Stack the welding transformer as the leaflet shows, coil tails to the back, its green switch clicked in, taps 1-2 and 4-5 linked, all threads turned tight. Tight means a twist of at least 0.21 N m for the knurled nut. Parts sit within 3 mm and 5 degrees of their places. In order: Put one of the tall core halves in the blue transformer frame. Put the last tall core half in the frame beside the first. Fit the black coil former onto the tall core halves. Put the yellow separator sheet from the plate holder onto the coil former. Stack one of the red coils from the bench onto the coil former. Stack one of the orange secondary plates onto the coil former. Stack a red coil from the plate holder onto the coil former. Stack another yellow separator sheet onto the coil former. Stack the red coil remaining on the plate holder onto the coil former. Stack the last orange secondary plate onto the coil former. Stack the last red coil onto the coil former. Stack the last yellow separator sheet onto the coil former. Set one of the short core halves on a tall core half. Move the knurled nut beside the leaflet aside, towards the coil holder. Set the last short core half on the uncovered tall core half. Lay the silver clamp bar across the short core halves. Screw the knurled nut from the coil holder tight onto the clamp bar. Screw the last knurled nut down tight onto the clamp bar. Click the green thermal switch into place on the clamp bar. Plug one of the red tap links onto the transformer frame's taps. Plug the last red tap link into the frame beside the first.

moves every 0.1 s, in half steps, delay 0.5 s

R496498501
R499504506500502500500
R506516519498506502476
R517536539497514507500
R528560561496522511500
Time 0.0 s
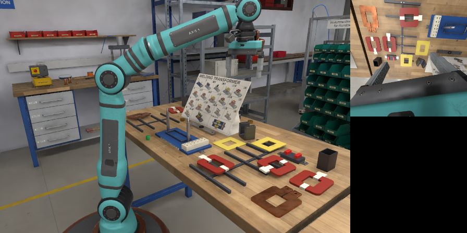C518 R565539483500600500423500564110

R539580581495528513500
R543590593495532515500
R545594599493536516500
R545596601493536516500
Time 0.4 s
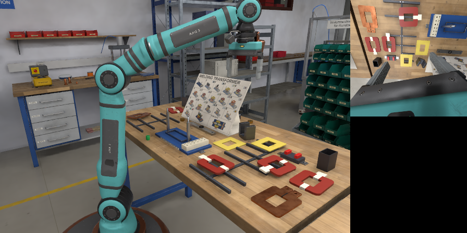C518 R567541486498600499425499566086

R545596601491536514500
R546598602491534514500
R545598601489534515500
R542602597489532515500
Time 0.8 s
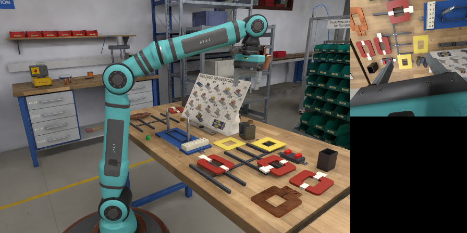C518 R574556500489599497439496579086

R540604587489530513500
R534606576490526510500
R525592558494520508500
R514572536
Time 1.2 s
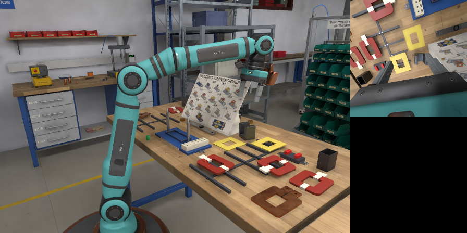C518 R582573518479598494457496590086

R506544517498506502500
R499520506500502500500
hold
hold
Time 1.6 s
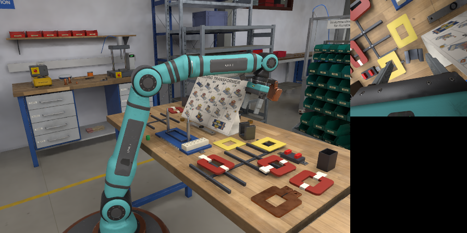C518 R589591531471595492472500596086

hold
hold
hold
R496496499
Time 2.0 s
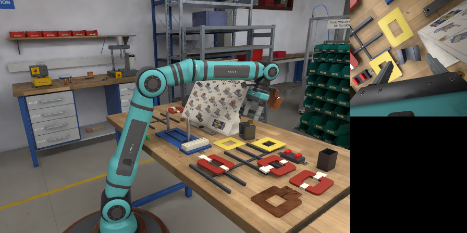C518 R590597534470595492475500597086

R494494499
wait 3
R500512500
R500526500
R498542500
R491550498
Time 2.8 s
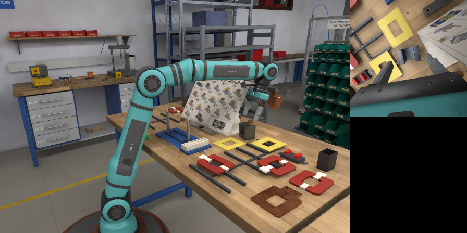C518 R590597534470595492474500597086

R487550497
R485548495
R487536497
R489524498
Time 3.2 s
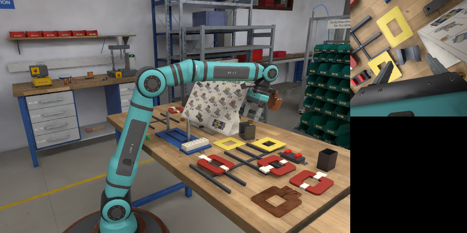C518 R590601534470595492474500597086

R492512500
hold
hold
hold
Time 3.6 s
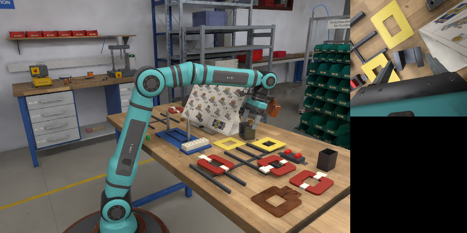C518 R588610533470595492474500597086

R498496498500500500460
R498496498500500500460
R498496498500500500460
R498498500500500498490
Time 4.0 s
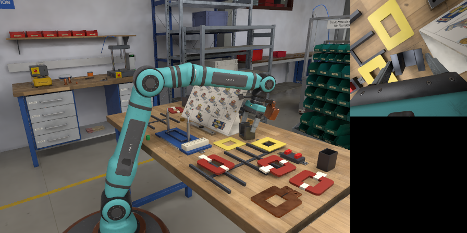C518 R587611533470595492474500597086

R498488500500500498490
R498470500500500500490
R498452498
R496438499
R498440498
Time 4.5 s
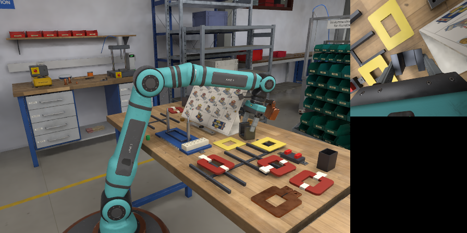C518 R587611533470595492474500597070

hold
hold
R498488500
hold
hold
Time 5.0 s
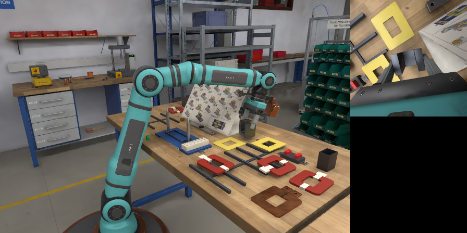C518 R587605533470595492474500597070

hold
R498478500500502500500
R500464500500508498500
R504456501499524496500
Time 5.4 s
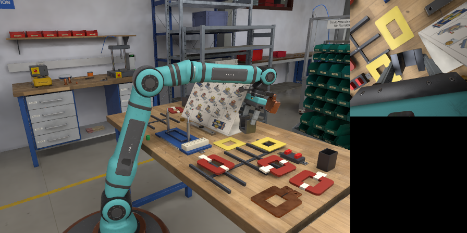C518 R587602533470595492474500597070

R507456503501540494500
R509468504501552494500
R511480504501556496500
R511490504500558498500
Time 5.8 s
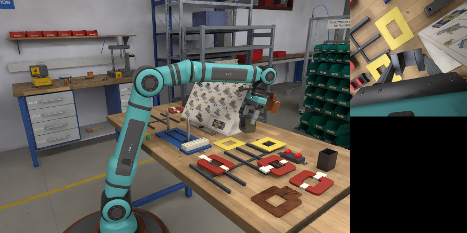C518 R588601533470595492476500597070

R511496504500558498500
R511500504502558500500
R509504504502558500500
R510508506502558502500
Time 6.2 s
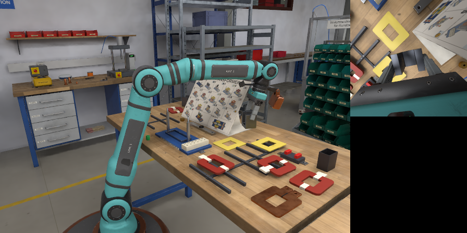C518 R589596534473596501503500600070

R511516504503558503500
R511530504503554505500
R509542502503548505500
R505542503501534504500
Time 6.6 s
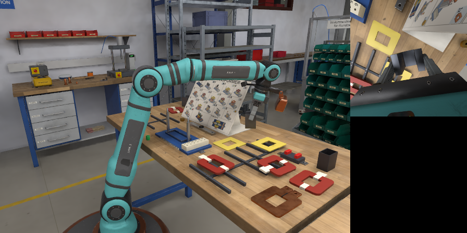C518 R592597535475596511537499593070

R500534500
R498516500500506502500
hold
hold
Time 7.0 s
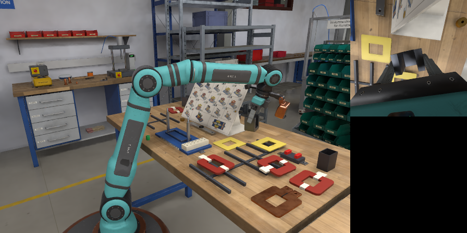C518 R594603535478595520565499576070

hold
R498496498
R498502498
R498506498502500500500
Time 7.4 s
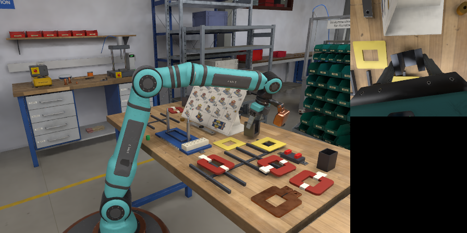C518 R594609536478595522571500571070

R498504498
R498500498
hold
hold
R498500498500500500510
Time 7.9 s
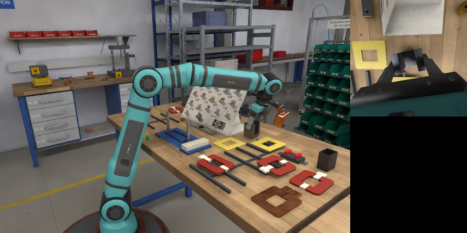C518 R594610536478595522571500571070

hold
hold
R498500500
R498494500
R496476501
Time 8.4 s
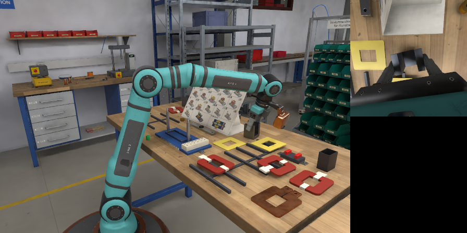C518 R594611536478595522571499571070

R496454499500498498500
R495424497502480491500
R493406495503458485486
R490414494503430477500
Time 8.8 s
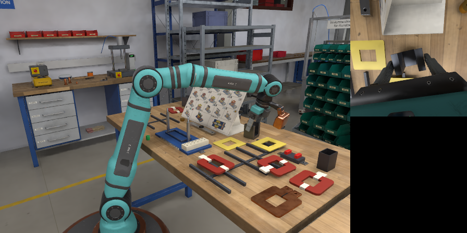C518 R594612536478595523571499571080

R488436492502410471500
R488460492501396467500
R488476490499392469500
R490486490498390472500
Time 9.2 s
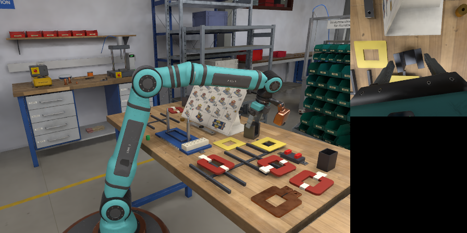C518 R594604535479595522566497575076

R489492488494390475500
R488502490493392477500
R488514490489398480500
R490528494491420486500
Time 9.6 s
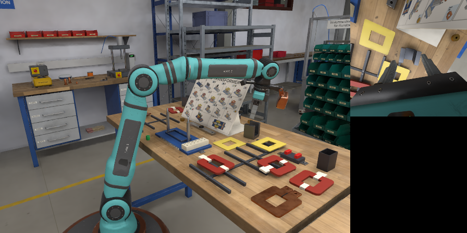C518 R593593534486598514519489598066

R495536495494448491500
R495530497497474495500
hold
hold
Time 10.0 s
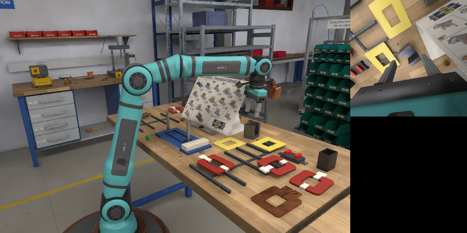C518 R591593532495600504455494589066

R496496501500500500500
R498498500
hold
hold
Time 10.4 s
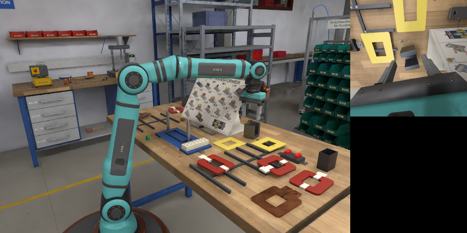C518 R591599532500600500430500571066

R498516498
R496536499
R496558499500498500500
R498566500
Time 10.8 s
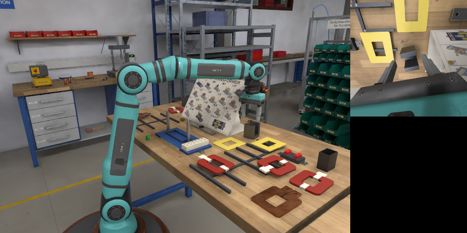C518 R590599532500600500429500571066

R498568500
R498566500
R496554501
R498538500
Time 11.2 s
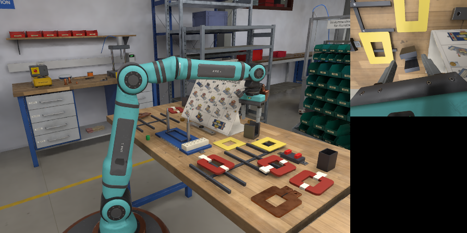C518 R590603531500600500429500571066

R498520500
hold
hold
hold
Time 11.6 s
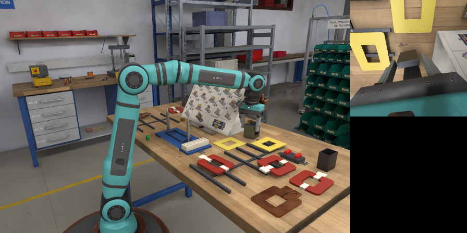C518 R590615532500600500429500570066

R498498498502500500460
R498498498502500500460
R498498498500500500460
R498498498500500500490
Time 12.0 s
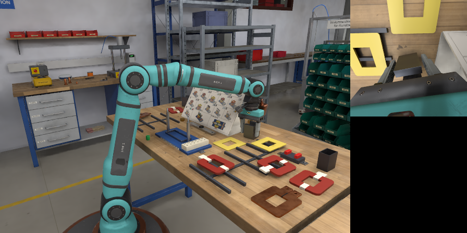C518 R590619532500600500429500570066

R498488498500500500490
R498470498500500500490
R496452499
R496438501
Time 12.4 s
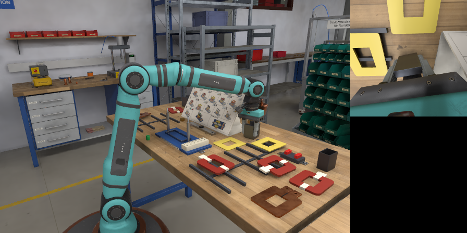C518 R590619532500600500429500570050

R496438501
R498458500
hold
R498488500
hold
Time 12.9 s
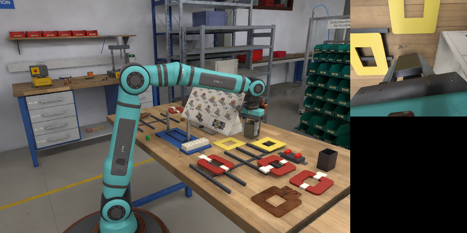C518 R590615531499600500429500570050

hold
R498468498502500498500
R502446491502496498500
R519422465502482498500
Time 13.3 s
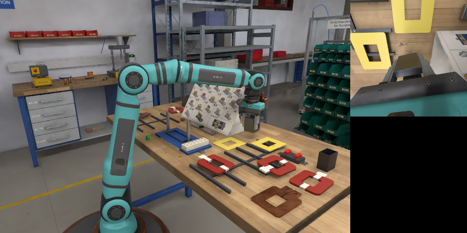C518 R590610531500600500429500570050

R531414436502468498500
R509424404502460498500
R472438385502460498500
R425448384502466498500
R396454392500472498500
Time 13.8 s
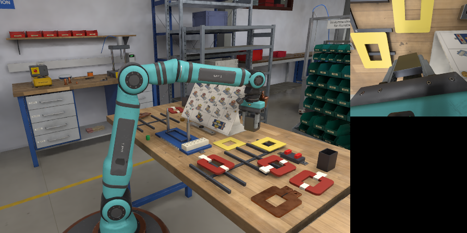C518 R591605531500600500428500569050

R380458404500478500500
R372460412500482500500
R367460419502482500500
R361460427502482500500
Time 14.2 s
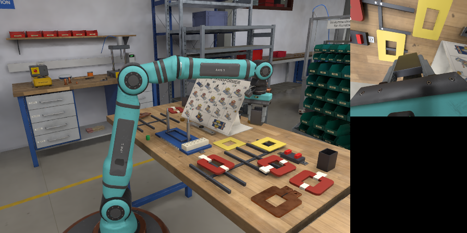C518 R591595515500600500414500551050

R356458442500476500500
R350456462500468500500
R351452495500458500500
R354452527502448500500
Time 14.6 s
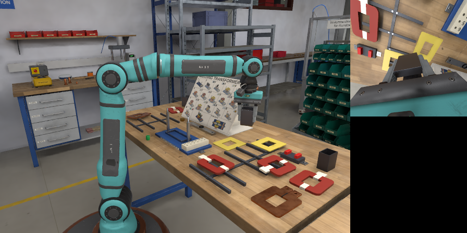C518 R572589498500600500408500539050

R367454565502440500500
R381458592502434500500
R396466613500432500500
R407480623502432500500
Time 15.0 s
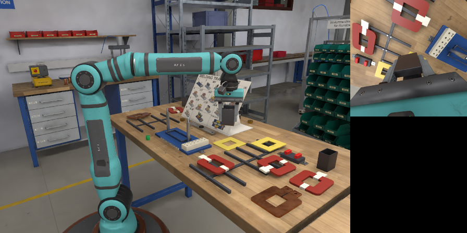C518 R548583489501600500403500524050

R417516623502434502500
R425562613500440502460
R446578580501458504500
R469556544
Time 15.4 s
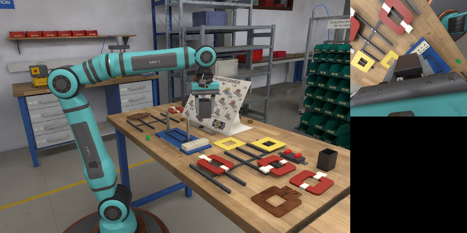C518 R526576499501600500401501489050

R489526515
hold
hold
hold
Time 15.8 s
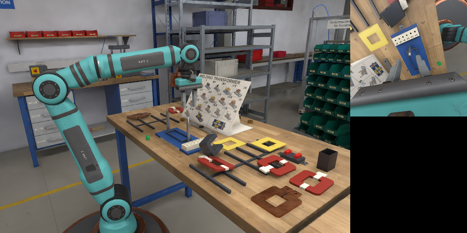C518 R513580519501600499412501453019

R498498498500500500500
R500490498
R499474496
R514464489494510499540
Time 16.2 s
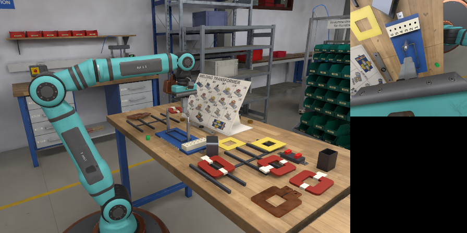C518 R510585523500600500414500448000

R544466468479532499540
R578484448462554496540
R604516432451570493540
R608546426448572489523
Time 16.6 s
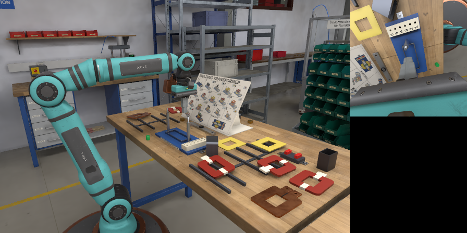C518 R510584523500600500414500448000

R600570433452566486500
R578576446460552484500
R547568465473532488500
R520550481
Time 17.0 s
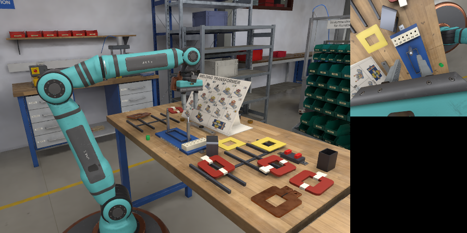C518 R521581516499599483404495472064

R505526493
R500512498498502498500
hold
hold
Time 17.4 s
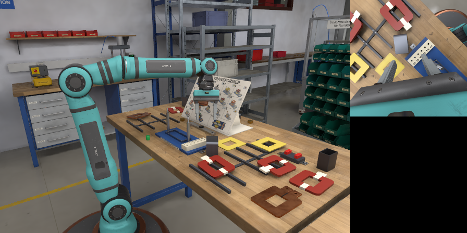C518 R536593506497592461400499506066

R498498498
R498498498502500500490
R504506491506502499500
R512516481514504499500
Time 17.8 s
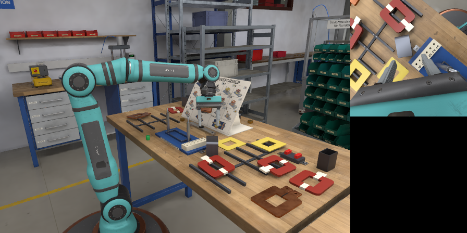C518 R537596505497591458400501508066

R515534476516506498500
R513550477516506498500
R508560480
R502560481
R498558480
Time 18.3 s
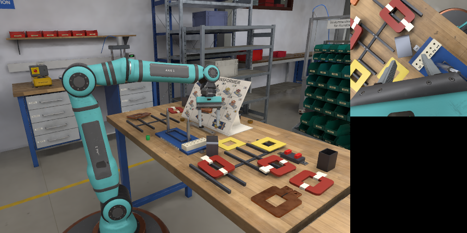C518 R537597505497592460400501509066

R496558480
R495556479
R496554480
R494544483
